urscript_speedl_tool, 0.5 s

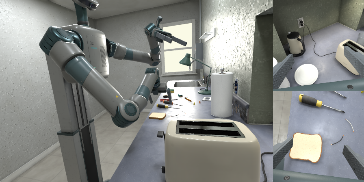R 145 302 1003, 23 84 49, 91 -1 -42, 128. L 248 -82 894, 51 45 -73, -77 -12 -62, 128. Camera 1336, -2 20 98, 100 9 0

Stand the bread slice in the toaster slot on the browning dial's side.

speedl(in_tool([-0.039, -0.048, 0.069, 0.04, -0.05, 0.00]), a=5) # right
rq_move(0) # right
speedl(in_tool([0.000, 0.000, 0.000, 0.00, 0.00, 0.00]), a=5) # left
rq_move(0) # left
